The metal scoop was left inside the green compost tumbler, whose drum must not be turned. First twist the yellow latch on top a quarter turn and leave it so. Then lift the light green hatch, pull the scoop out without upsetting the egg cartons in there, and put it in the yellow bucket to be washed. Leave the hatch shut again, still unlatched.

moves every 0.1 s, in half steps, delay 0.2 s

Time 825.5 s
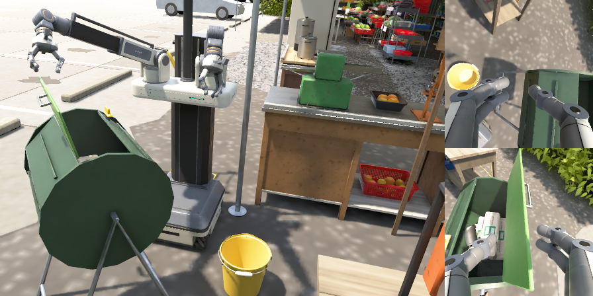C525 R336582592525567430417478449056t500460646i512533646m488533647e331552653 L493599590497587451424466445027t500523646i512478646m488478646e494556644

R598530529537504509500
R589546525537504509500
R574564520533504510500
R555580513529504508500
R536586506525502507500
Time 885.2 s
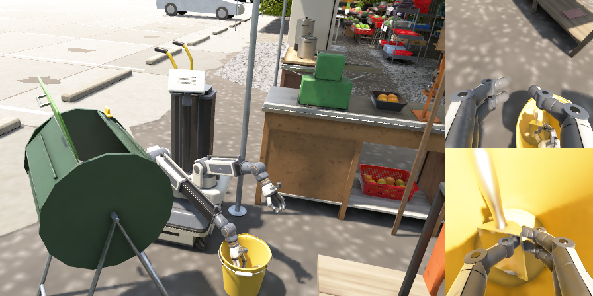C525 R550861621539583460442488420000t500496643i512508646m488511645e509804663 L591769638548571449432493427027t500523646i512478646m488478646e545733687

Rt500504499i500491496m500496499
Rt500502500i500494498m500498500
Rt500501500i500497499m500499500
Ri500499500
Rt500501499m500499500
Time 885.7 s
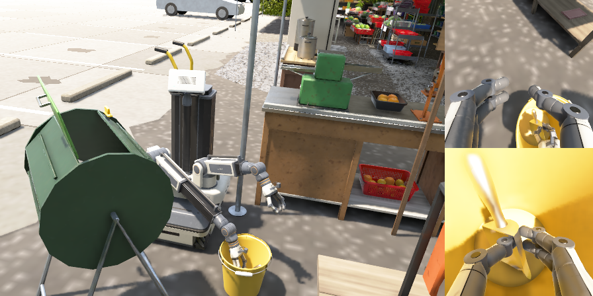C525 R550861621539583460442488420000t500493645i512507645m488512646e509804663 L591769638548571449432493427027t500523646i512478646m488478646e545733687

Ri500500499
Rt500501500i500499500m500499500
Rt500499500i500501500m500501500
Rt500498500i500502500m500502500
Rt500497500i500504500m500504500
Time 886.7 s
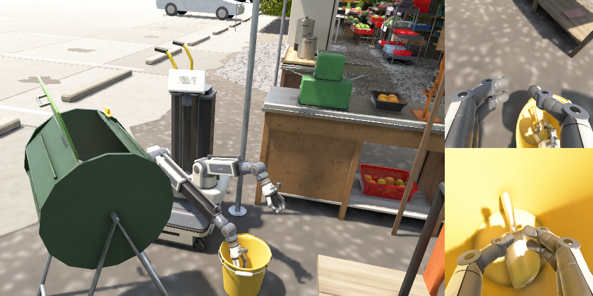C525 R550861621539583460442488420019t500482646i512516646m488520647e509804663 L591769638548571449432493427027t500523646i512478646m488478646e545733687

hold
hold
R501474498
R503450499
R502424501
R500408500
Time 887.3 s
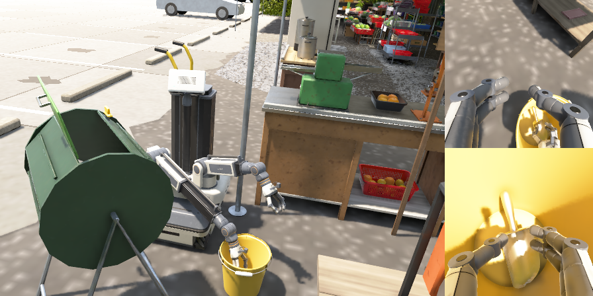C525 R550860621539583460442488420030t500476646i512523647m488523647e509803663 L591769638548571449432493427027t500523646i512478646m488478646e545733687

R500392500499500502500
R501386498
R502386501
R500392500
R500400500
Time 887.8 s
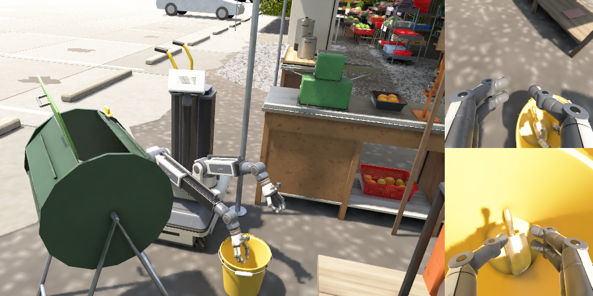C525 R550837621538583460442488420030t500476646i512523647m488523647e509783663 L591769638548571449432493427027t500523646i512478646m488478646e545733687

R501408498
R501420498
R500434500
R499460502
R500482500
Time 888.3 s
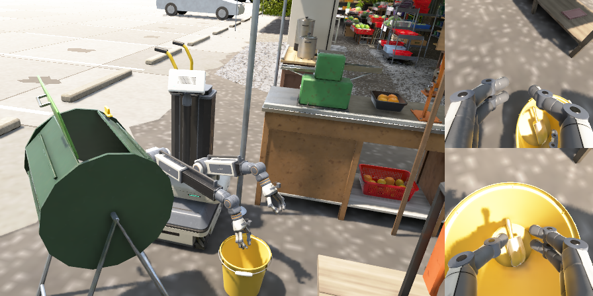C525 R550811621538583460442488420030t500476646i512523647m488523647e509760663 L591769638548571449432493427027t500523646i512478646m488478646e545733687

hold
R500498500
hold
R499494502 L499494502
R499488502 L499488502
R500480500e498484499 L499480502e500484500
R500474500e499476497 L498472499e500476500
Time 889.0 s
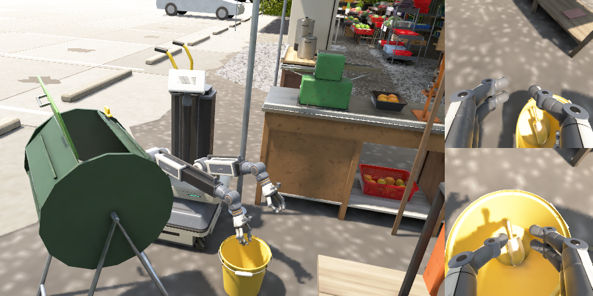C525 R550807621538583460442488420030t500476646i512523647m488523647e510758663 L591769638548571449432493427027t500523646i512478646m488478646e545733687

R500466500e501468498 L498466499e500470500
R499462502e501464498 L500462500e500466500
R500454500e498458499 L499454502e502460501
R500454500e498458499 L499454502e500458500
R498454499e501456498 L500454500e500458500
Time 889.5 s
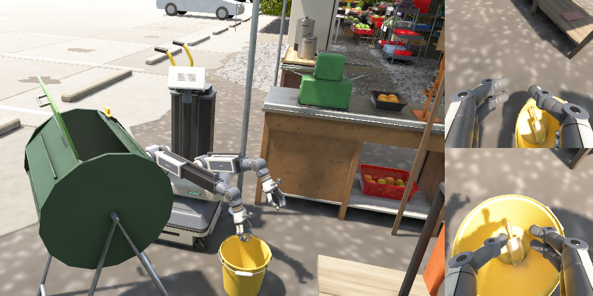C525 R550801621538583460442488420030t500476646i512523647m488523647e510751663 L591762638548571449432493427027t500523646i512478646m488478646e545727687

R497460501e498462499 L500460500e500462500
R500460500e498462499 L497460501e500464500
R500456500e500458500 L497456501e499460502
R500458500e501460498 L500458500e500462500
R499466502e500468500 L500466500e500470500
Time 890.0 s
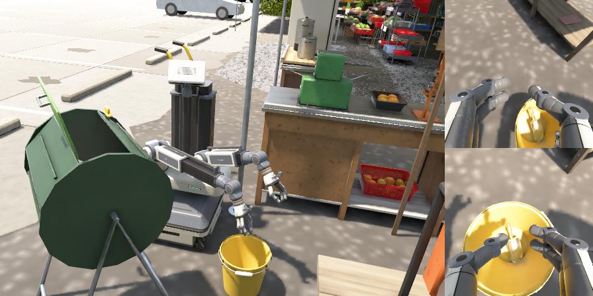C525 R550789621538583460442488420030t500476646i512523647m488523647e510739663 L591750638548571449432493427027t500523646i512478646m488478646e545714687

R499476502e498478499 L499476502e499478502
R499476502e498478499 L497476501e499478502
R500468500e498470499 L497468501e497470501
R498464499e501466498 L498464499e500468500
R498466499e498468499 L500466500e500468500
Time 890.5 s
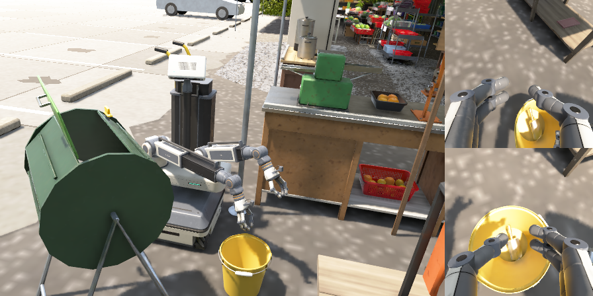C525 R550782621538583460442488420030t500476646i512523647m488523647e510733663 L591744638548571449432493427027t500523646i512478646m488478646e545709687

R499466502e498468499 L499466502e498468499
R499460502e500462500 L499460502e499462502
R499456502e500458500 L499456502e500460500
R500456500e499458497 L500456500e500458500
R500456500e501460498 L497456501e500460500
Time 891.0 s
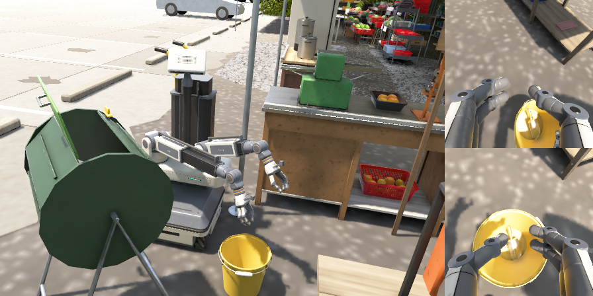C525 R550774621538583460442488420030t500476646i512523647m488523647e510725663 L591735638548571449432493427027t500523646i512478646m488478646e545700687

R500456500e498460499 L497456501e500460500
R497458501e498462499 L497458501e500462500
R497458501e501460498 L500458500e500462500
R500464500e501466498 L500464500e502468501
R500470500e501472498 L499470502e498472499
